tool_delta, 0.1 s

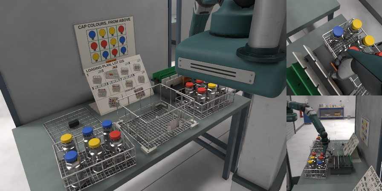R 260 529 1282, -44 71 55, 59 69 -42, 10, tips 15 39 125, 23 63 94, 5 65 99. Base. Camera 1443, -3 46 89, 100 6 0

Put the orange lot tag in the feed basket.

R499509510500500500498t500501499i500500500m500500500 B500500500
